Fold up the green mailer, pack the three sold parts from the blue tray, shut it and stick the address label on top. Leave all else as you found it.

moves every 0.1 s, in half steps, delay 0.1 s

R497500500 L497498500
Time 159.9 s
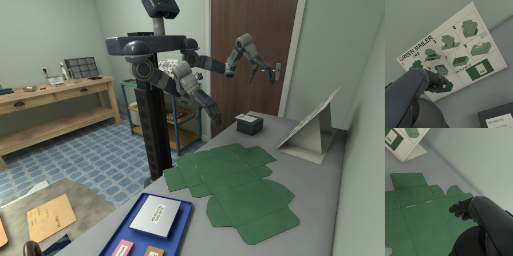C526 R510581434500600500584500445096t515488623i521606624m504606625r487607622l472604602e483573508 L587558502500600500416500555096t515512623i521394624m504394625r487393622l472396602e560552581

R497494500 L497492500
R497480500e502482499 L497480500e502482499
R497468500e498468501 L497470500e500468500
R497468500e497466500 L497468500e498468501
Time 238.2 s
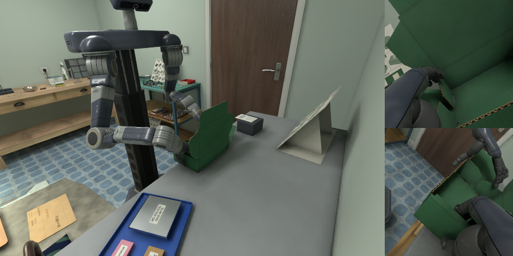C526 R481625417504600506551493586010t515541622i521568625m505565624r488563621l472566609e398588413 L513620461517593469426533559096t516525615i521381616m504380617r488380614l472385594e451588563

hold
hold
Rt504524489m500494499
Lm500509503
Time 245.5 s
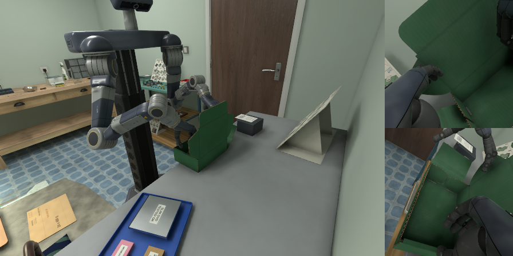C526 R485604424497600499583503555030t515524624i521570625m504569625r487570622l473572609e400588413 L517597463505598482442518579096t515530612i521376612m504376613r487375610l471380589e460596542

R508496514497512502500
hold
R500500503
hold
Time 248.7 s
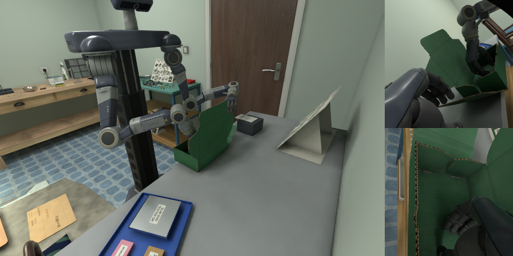C526 R495626436482598495595519523028t515524624i521566624m504568625r487570622l473572609e406591419 L542606495483582445524558578037t515481625i521428626m504428625r488427622l472425609e488594537

Ri500508502 L495572497
Ri501509503m500504502 L493550495
R493514498m500504502 L495526497
Ri501510502 L499508498
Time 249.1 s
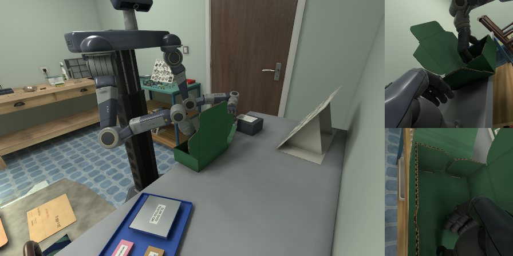C526 R495626436482598496595519523029t515524624i521566625m504569625r487570622l473572609e406591419 L542618495483582445524558578036t515479625i521428625m504427625r488427622l472425609e486594537

hold
Ri500511501
Ri500511502
Ri500512502
L499498498
Ri500513502
L499498498
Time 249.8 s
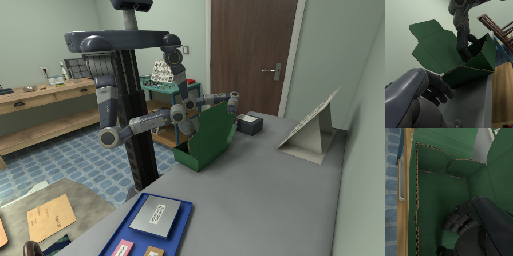C526 R495626436482598495595519523029t515524624i521567625m504569625r487570622l473572609e406591419 L542618495483582445525557578036t515479625i521427625m504427625r488427622l472425609e486594537

Ri500514502
hold
Ri500515502m500503502
R494516499 L497498492500504500500
Ri500515502 L492498481500514500500
Ri500516502 L491494469500524500500
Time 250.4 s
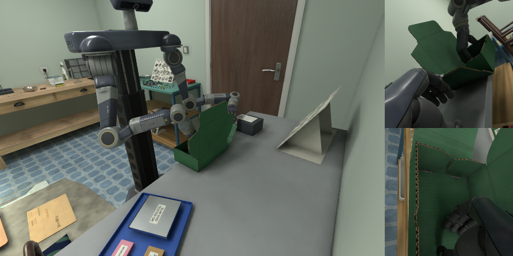C526 R495626436482598495595519523029t515524624i521567625m504570625r487570622l473572609e406591419 L541618493480582446528558577036t515479625i521427625m504427625r488427622l472425609e487594537

L490486462500532500500
Ri501517502 L491480459500536500500
L492474461500536500500e550478502
Rm501503502 L483464460500530500500e540480512
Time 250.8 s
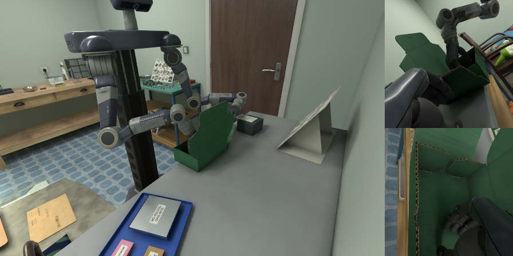C526 R495626436482598495595519523029t515524624i521567625m504570625r487570622l473572609e406591419 L538614484467582453547558567036t515479625i521427625m504427625r488427622l472425609e498590537

Ri500518501 L470450452500520500500e518488516
Rm500503501 L458446447499510498500e502496516
Ri500518501 L451460444500504500500e490504513
Ri500517502 L451476444e483510501
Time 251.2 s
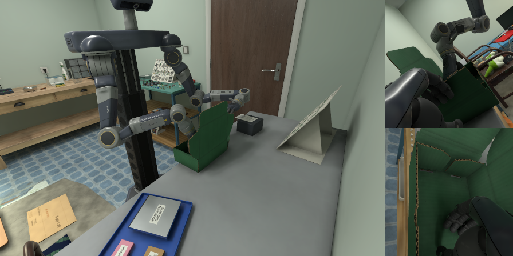C526 R495626436482598495595519523030t515524624i521569625m504570625r487570622l473572609e406591419 L530604473463582457555557562036t515479625i521427625m504428625r488427622l472425609e499589540

Ri500517502m500502502 L451490444e477512490
L455508449500500497500
L462530459505500493500
Ri500517502m500501501 L471546467514500489500
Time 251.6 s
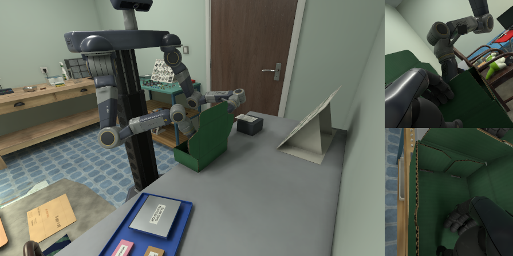C526 R495626436482598495595519523031t515524624i521569625m504570625r487570622l473572609e406591419 L520605462464584459556554563036t515479625i521428625m504428625r488427622l472425609e495591538

L481552479521500481500
L489550489525498477500
L494540492529498475500
L495532494529500475500
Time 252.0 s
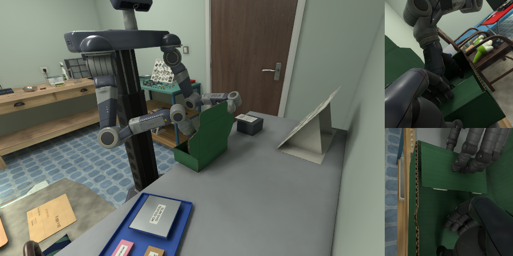C526 R495626436482598495595519523031t515524624i521569625m504570626r487570622l473572609e406591419 L518616459479595476562532571037t515479625i521427625m504427625r488427622l472425609e493592537

L495534494529500475500m500501500
Rm500500501 L496538495525500477500
L498532497519500482500i500501500m501502500
L499520498511500489500
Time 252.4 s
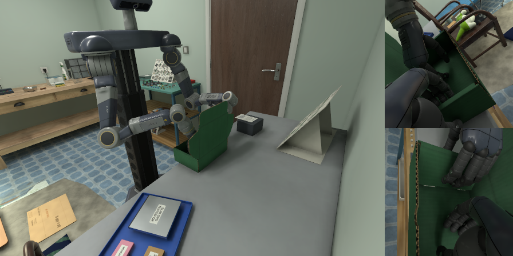C526 R495626436482598496595518523031t515524624i521569625m504570626r487570622l473572609e406591419 L517623459495600494566508575037t515479625i521427625m504427625r488427622l472425609e493592535

Ri501517502 L500510500i500502500
Lm500502500
hold
Rm500499500
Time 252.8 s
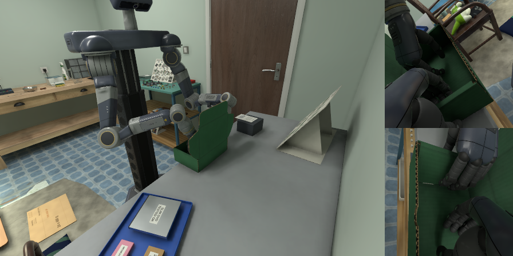C526 R495626436482598496595518523030t515524624i521569626m504570626r487570622l473572609e406591419 L517625459497600496566505575036t515479625i521428625m505428625r488427622l472425609e493592535

hold
L501500502t500494500m499500500r500505500l500505500
L502500503500502500500
L504500505500504500500t500494500r500505500l500505500
L504500505500504500500t500495498i500504499m500502499r500501500
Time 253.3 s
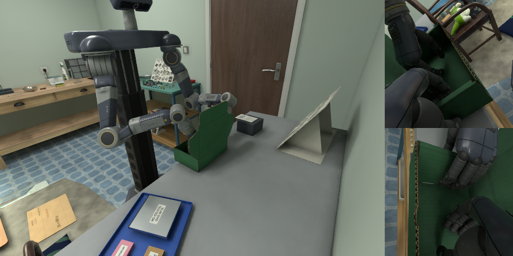C526 R495626436482598496595518523030t515524624i521569626m504569626r487570622l473572609e406591419 L518625459497600496567505574031t515474625i521428625m504428625r487430622l472430609e493592535

L505500503500504500500t501484495i500510498m501506499r500503499
L505500503498506501500t502474490i499516496m501509497r500506498
Ri500517501 L505500503498506501500t502473489i499516495m500508497r500505499
L504498505498504501500t502474490i499517495m500508498l500502500
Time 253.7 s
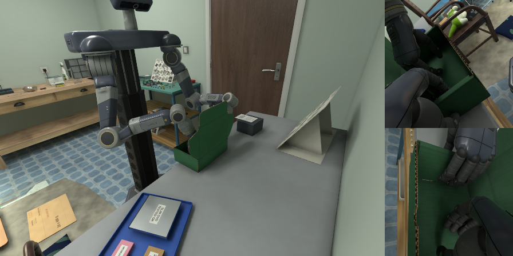C526 R495626436482598496595519523030t515524624i521569625m504569626r487570622l473572609e406591419 L519625460496600495570506571020t516467623i521432625m504432624r487434621l472431609e495591535

L502498503500504500500i500517495m500508498r501503499
L502498503i500518495m500509498r501504499l500502500
Rm500501500 L502498503500502500500t501476490m500509497l500503500
Ri500517502 L502498503t501476490i499517495m500508498
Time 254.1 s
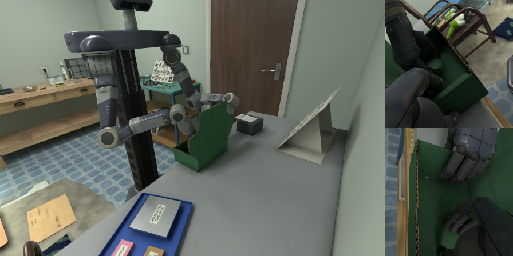C526 R495626436482598496595519523030t515524624i521569625m504569626r487570622l473572609e406591419 L519625461495600495572507570014t516464622i521435624m504436624r488436621l472434609e496591535

R496508501 L501498502500502500500
R496490501m500501500 L501498502t501477490i500516495m501506498r500501500l500502500
R497468500
R498444501i501507500 Lt502478490i500515495m500506498r500501500l501502500
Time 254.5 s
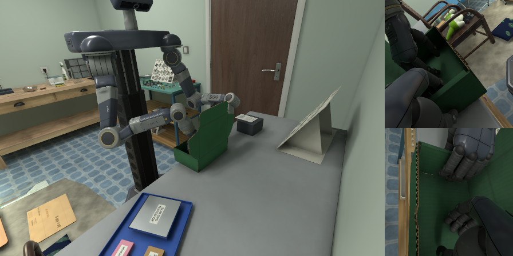C526 R494623436480598495595520523038t515524624i521585627m504570626r487570622l473572609e407590418 L520625461495600495572507569005t515459621i521439624m504439623r488438620l472437609e496591535

R497430502i500489499m500499500
R497430502i500485499 L498500504t502482492i499515494m500507498r500501500l500502500
R498438501i500487499 L500500503
R498454501i500494499
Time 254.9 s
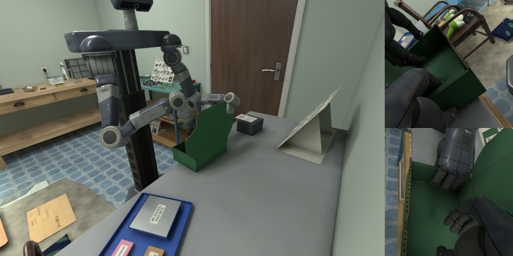C526 R494608436480598495595521523031t515524624i521571626m504569625r487570622l473572609e413586412 L520625461495600495572507569004t515458621i521439624m504439624r488438620l472439609e496591536

R498472501e514486482
hold
R497498500
hold
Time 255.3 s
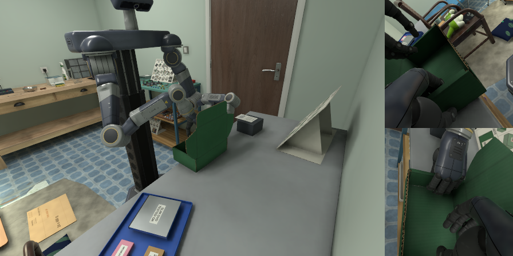C526 R494604436480598495595521523030t515524624i521569625m504569625r487570622l473572609e415584410 L520625461495600495572507569004t515458621i521440624m504440624r488439620l472439609e496591536

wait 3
L497500502
Lt502482492i499516494m501507497r500501500l500501500
hold
hold
R489482483 L508500484500498500500
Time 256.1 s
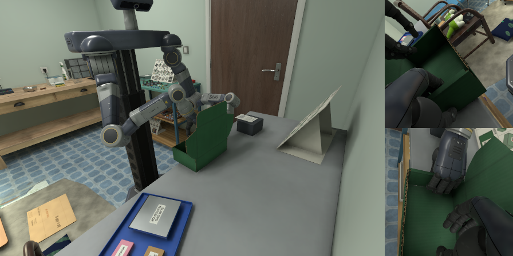C526 R494604436480598495595521523030t515524624i521569625m504569625r487570622l473572609e415584410 L520625461495600495572507569004t515459622i521440624m505440624r488439621l472440609e496591536

R481466464500502500500 L517500464500496500500
R475460446502506499500 L522498450500496500500t502480492i499516494m500508497r500502500l501503499
R467464432500510497500 L524498443500494500500
R463478417499520496500 L525498442499494498500
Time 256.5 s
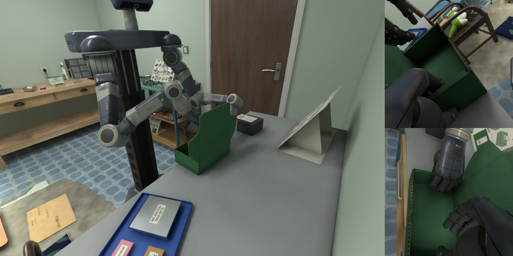C526 R490598426481598496596520520030t515524624i521569625m504569625r487570622l473572609e411583407 L524625453495600495570507571004t515459622i520441624m505440624r488440621l472440609e504587530

R460492407498530494500 L525498445499494498500t503478491i500517493m500508497r500502499l500501500
R457500404497534492500e449514513 L521498455499494498500e533476471
R459502403497536492500e453512514 L514498469497496500500
R459500403497536492500e461510515 L506498485
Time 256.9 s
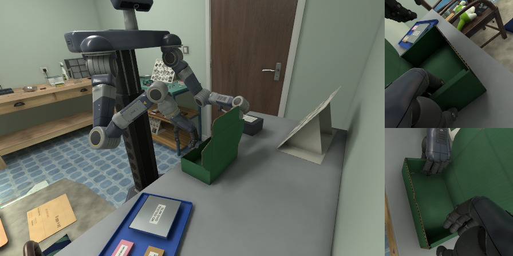C526 R482596405485599499599515497030t515524624i521569625m504569625r487570622l473572609e400586410 L529625441496600495567506574003t516459623i522440625m505441624r488441620l472441609e511582524

R459500403497534492500e467506513
R459502403498534491500
R459502403498536491500
R457500404497536492500
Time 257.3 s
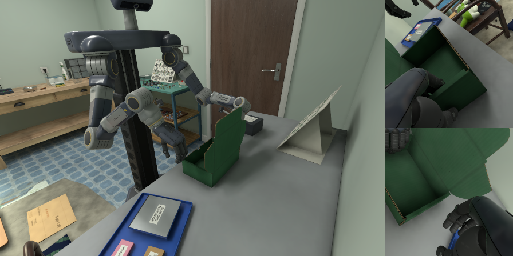C526 R473597383492600501595508470030t515524624i521569625m504569625r487570622l473572609e393588413 L530625440496600495567507574003t516459623i522440625m505441624r488441620l472441609e511582523

R457500404498536494500
R460500404497534492500
R463500412497532492500e487492490 L500498500
R469500432498526494500e489492489
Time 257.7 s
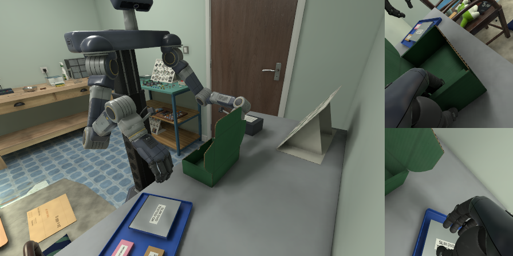C526 R464597361498600501584502446030t515524624i521569625m504569625r487570622l473572609e391587412 L530625440496600494567507574003t516459623i522440625m505441624r488441620l472441609e511582523

R480500455498518497500
R490498477
R496498495499502498500
Lt501479491r500502499l500502500
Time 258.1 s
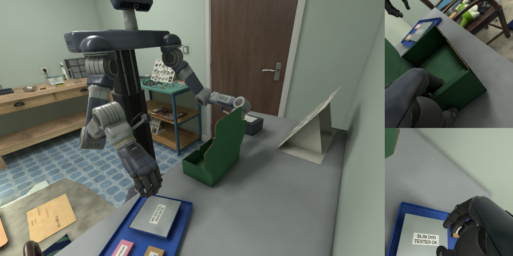C526 R460597352500600500578500437030t515524624i521569625m504569625r487570622l473572609e390586411 L530625440496600494567507574003t516459623i522440625m505441624r488441620l472441609e511582523

hold
hold
hold
R501498504 L500500503
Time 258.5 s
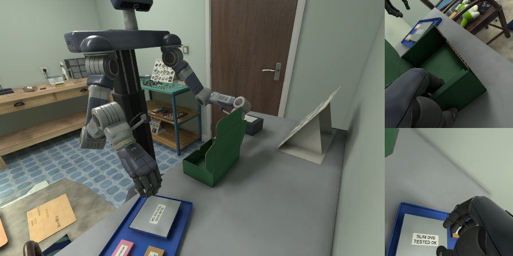C526 R460597352500600500577500437030t515524624i521569625m504569625r487570622l473572609e390586411 L530625440496600495567507574003t516459623i522440625m505441624r488441620l472442609e511582523

hold
hold
L500498503
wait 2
Lt500489496i499509497m500504498r500501500l501500500
Lt499500500i500501500m500501500r500501500l500499500
Lt500501500i500499500m500498500r500498500l500499500
Lt500502500i500497500m500497500r500497500l500497500
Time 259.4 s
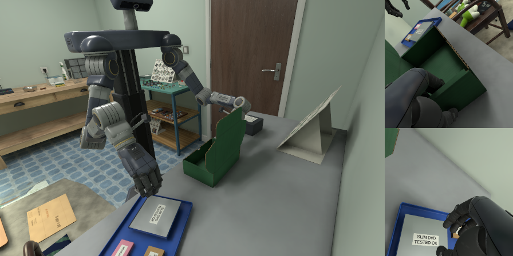C526 R461597353500600500578500437030t515524624i521569625m504569625r487570622l473572609e390586411 L530625440496600494567507574006t516461623i522439625m504440625r488441620l473441609e511582523

Lt500503500i500496500m500496500r500496500l500496500
Lt500509500i500494500m500494500r500494500l500490500
Lt500510500i500496500m500497500r500496501l500492500
Li499499500m500498500r500497501
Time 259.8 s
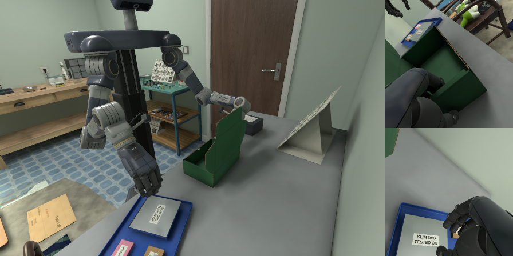C526 R461597353500600500578500437030t515524624i521569625m504569625r487570622l473572609e390586411 L530625440496600494567507574018t516467624i522433625m504434625r488435620l473434609e511582523

Lt499504501
Lm500499501
hold
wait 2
L500484503500494500500t500502500i500497500m500498500r500497500l500497500
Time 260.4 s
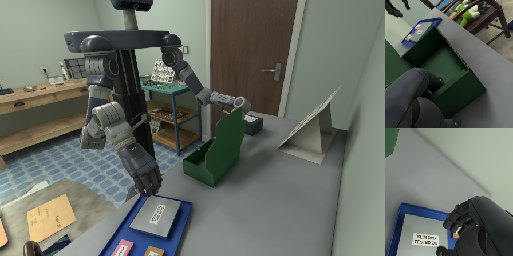C526 R461597353500600500578500437030t515524624i521569625m504569625r487570622l473572609e390586411 L530625440496600494567507574025t515473624i521434625m504433626r488433621l473431609e511582523

L501468504500490500500
L501458504500490500500t500502500
L502454503498492501500
L505444506497496502500
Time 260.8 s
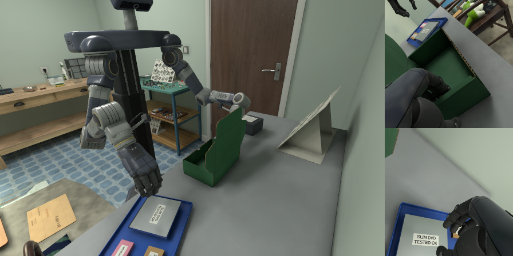C526 R461597353500600500578500437030t515524624i521569625m504569625r487570622l473572609e390586411 L530618440496600494562507578029t515475624i521431625m504431626r488431621l473428609e511582525

L506440511497500505500
L510460515
L511486517
L506508511
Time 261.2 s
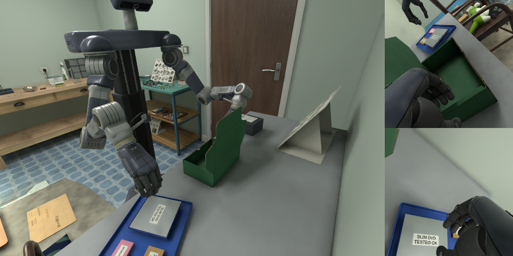C526 R461597353500600500578500437030t515524624i521569625m504569625r487570622l473572609e390586411 L532608443494599492561510578029t515475624i521431625m504431626r488430621l473428609e513580526

L502522506
L500526503
L498524501
L500524503m499499501
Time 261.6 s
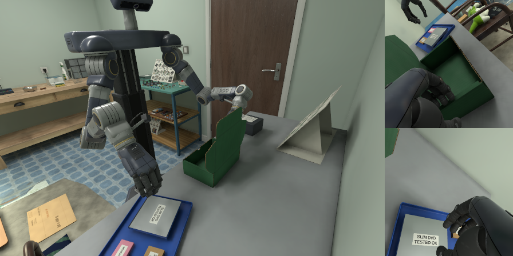C526 R460597353500600500578500437030t515524624i521569625m504569625r487570622l473572609e390586411 L533611443493599491561511578029t515475624i521431625m505432624r488430621l473428609e512581526

Li500499501m499498502
Lm499497503
hold
Li501498501m499496503
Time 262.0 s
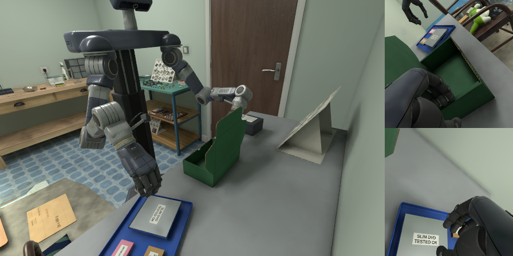C526 R460597353500600500578500437030t515524624i521569625m504569625r487570622l473572609e390586411 L533611443493599490561512578028t515475624i521432625m504432623r488430621l473428609e512581526

Rt500500501i500501500 Lm499496504
Rt500492502i500512500m500505500r500501500
Rt500472501i500530497m500519500r500513500l499505500 Li501498501m499495504
Rt500455493i500547489m500544493r500532498l498516498
Rt499454484i500542485m500549486r500549488l495538487
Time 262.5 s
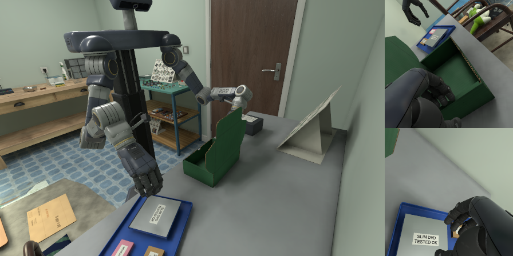C526 R460597353500600500578500437067t514505626i521592624m504583626r487579622l472575609e390586411 L533611443493599490561513578028t515475624i521431625m504432624r488430621l473428609e512581526

Rt499469483m500538483r501543484l497543478 Li500498501m499494505
Rt500484488i500513491r501526487l499528483
Rt501494494m500507495r500511493l502512490 Li500498500
R501500502t501498497r500504497l501506493
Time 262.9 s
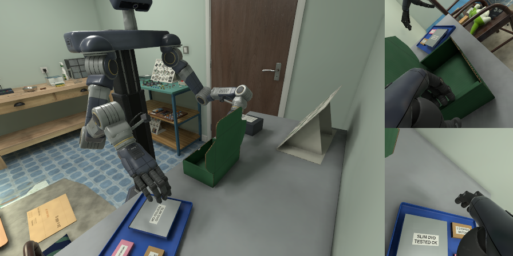C526 R460597353500600500578500437096t514465608i521628609m504629609r488628607l469620589e390586411 L533611443493599490561513578029t515475624i521431626m504432625r488430621l473428609e512581526

Rt501504503i500495504m500496504r500496503l502500500 L501518504t500504500i501494500m499489504r500496500l500496500
R503502500500498500500t500505504 L500498503t500509500i500490500m499483504r500491500l500492500
R503504500500496500500t500504504m500495504 L501476502504496499500i500493499m499481503
R500506500500494500500t500502501i500499500m500499500 L501460502500488500500i499498499m499485501
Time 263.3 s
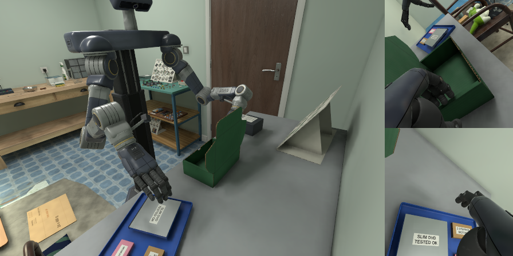C526 R461598353500600500578500438096t515468610i521624612m504626612r488626609l471621588e390586411 L533610443493599491561511578045t515481625i521423626m503420628r488424621l473422609e512581526

R497508500500490500500t500506503i500497501m500498500 L502454509497478500500m500502498
R498510501500488500500t500500501i500501500m500500501 L501460512496472501500m501508498
R500510500500488500500t500502501i500499501m500499501 L507468512497468502500m501508498e486512521
R502514499500486500500t500506504i500496503m500497502 L510474513495466504500e483512521
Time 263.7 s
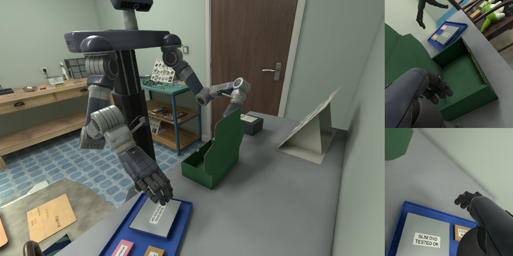C526 R461600352500600500583500444096t515471613i521624612m504625613r488625609l471621588e390586411 L534601444494599488546514588048t515484624i521422625m504419626r488422621l473420609e510583529

R503516498499486498500t500499499i500501500m500500501 L511478514494466502500
R503514500499486498500t500499499i500501499m500500501 L511478520494466502500m500501500
R500514500500486500500t500495497i500502498m500501499 L510478523493466501500
R500514497500486500500 L511482524494466499500
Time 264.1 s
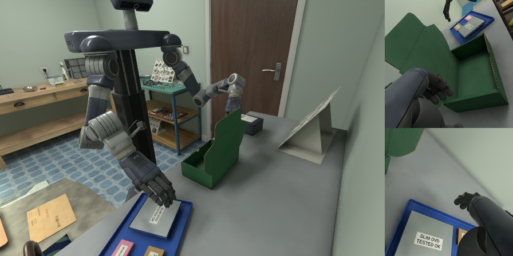C526 R462603352500600500588500453096t515471613i521623613m504624614r488625609l471621588e389586411 L537596448497598482521518596047t515484624i521422625m504422626r488422621l473420609e503587533

R502514499500486500500i500501500 L513484526493466498500
R502514499500486500500t500499500 L514484527492466499500
R502514499500486500500 L515486532492466499500
R502512499500488500500 L515488532492468499500
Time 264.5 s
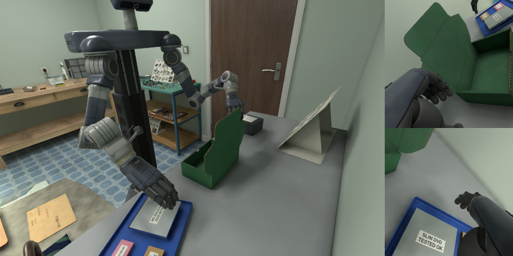C526 R462607351500600501593500463096t515469612i521624612m504624613r488625609l471621588e389585410 L540592453503597476495524597047t515484624i521422625m504422626r488422621l473420609e494592536

R502510499497490500500 L515486532492468499500
R502506499499492498500 L515486532493466498500
R500506500500494500500 L514486530493466498500
R500504503500494500500 L512488528493468498500
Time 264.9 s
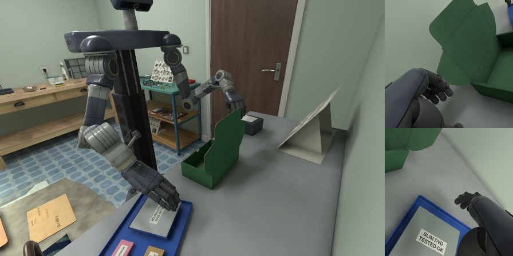C526 R463609350500600500595500470096t515469612i521624612m504624613r488625609l471621588e389585409 L544589460511595472471530591047t515484624i521422625m504422626r488422621l473420609e484595536

R500502503 L513488526494472499500
L509492521494480499500
L506494513496486498500
hold
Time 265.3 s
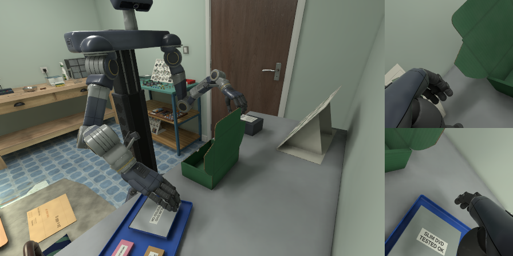C526 R463609350500600500596500473096t515469612i521624612m504624613r488625609l471621588e389585409 L547587464517594470454534582047t515484624i521422625m504422626r488422621l473420609e478596535

L500498503
hold
hold
R500520503
R501540504
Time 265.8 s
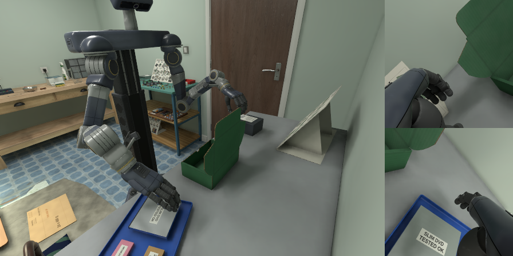C526 R463610350500600500596500472096t515469612i521624612m504624613r488625609l471621588e389585410 L547587465518594470453534581047t515484624i521422625m504422626r488422621l473420609e478596535

R501548504
R501548502
R501544502
R500534503
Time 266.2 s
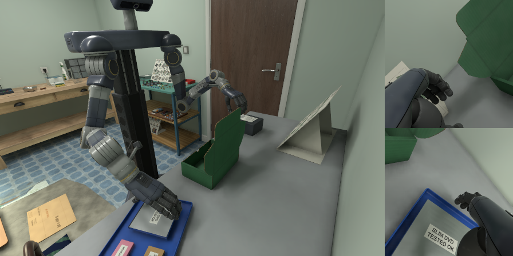C526 R463621351500600500596500472096t515469612i521624612m504624613r488625609l471621588e390587413 L547587465518594470453534581047t515484624i521422625m504422626r488422621l473420609e478596535

R498528501e495502504
R498526501
R498514501
hold
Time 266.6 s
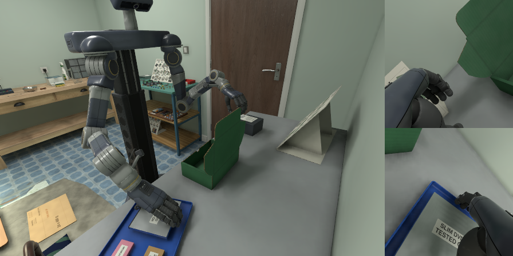C526 R463628351500600500596500472096t515469612i521624612m504624613r488625609l471621588e390588414 L547587465518594470453534581047t515484624i521422625m504422626r488422621l473420609e478596535

hold
hold
hold
R500498500t500501500
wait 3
Rt500499499i500491506m500493506r500492506l501492507
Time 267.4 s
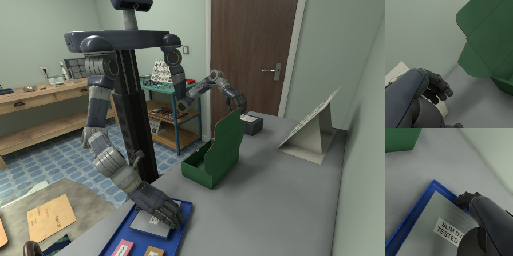C526 R463627350500600500596500472096t515469611i521624612m504624613r488625609l471621588e390588414 L547587465518594470453534581047t515484624i521422625m504422626r488422621l473420609e478596535

Rt500499500i500488509m500489509r500488509l501489510
Ri500488508m500488508r500488508l501490509
Rt500503501i500501498m500501498r500496502l500498502
Rt500506503i500501497m500504496
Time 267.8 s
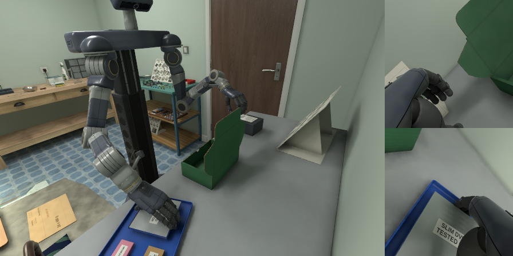C526 R463627350500600500596500472096t515468611i521614619m504613621r488613618l472610598e390588414 L547587465518594470453534581047t515484624i521422625m504422626r488422621l473420609e478596535

Rt500508505i500499500m500501499r499500500l500500499
Rt500508505i500497502r500498502l500498502
Rr500499500
Rt499505502i500495503m500498501r500497501l500499501
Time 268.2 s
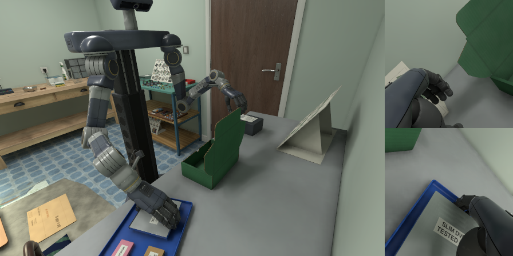C526 R463627350500600500596500472096t516475616i521616618m504615620r487615617l472609599e390588414 L547587465518594470453534581047t515484624i521422625m504422626r488422621l473420609e478596535

Rt498504502i500493503
Ri500492504m500497501
R500488503t498504501i500491504
R500466503
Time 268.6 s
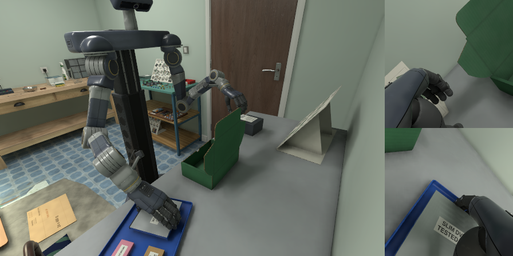C526 R463627351500600500596500473096t516478617i521617618m504616620r487615617l472608600e390588414 L547587465518594470453534581047t515484624i521422625m504422626r488422621l473420609e478596535

R506444511500496500500t497504501i500489504m500496501r501495502
R517434525500488500500
R528434539500482500500t497505502i499488505m500494502r501494502
R534436547500478500500
